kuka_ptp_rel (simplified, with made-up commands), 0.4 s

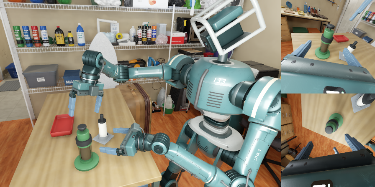R joints 83 33 -56 81 -110 104 116, 581 -204 270, 27 7 -96, -93 -23 -28, 105. L joints 32 10 -46 101 -149 36 4, 521 -114 164, 59 -78 -19, -79 -61 5, 105. Torso joints 432. Base. Camera 745 405 628, -53 -74 -42, -82 57 2

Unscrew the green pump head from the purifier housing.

R: PTP_REL {A1 4.30, A2 -7.67, A3 -10.44, A4 -19.09, A5 5.25, A6 1.82, A7 7.34}
L: PTP_REL {A1 1.75, A2 -6.28, A3 -4.07, A4 -17.04, A5 -1.47, A6 -10.69, A7 -4.74}
